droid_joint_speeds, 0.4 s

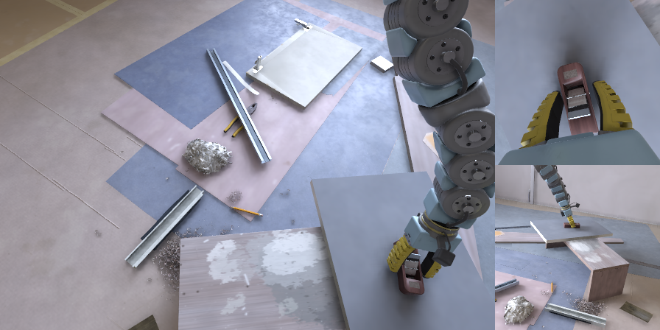R joints -62 -4 19 15 15 -15 -102, 514 4 257, 42 -13 -90, -30 -95 0, 54. Torso joints 35. Base. Camera 588 -410 902, -52 12 -85, 14 99 5

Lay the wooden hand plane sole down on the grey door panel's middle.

[0.00, 0.00, 0.00, 0.00, 0.00, 0.00, 0.00, 0.33, 0.000, 0.000, 0.000, 0.000]
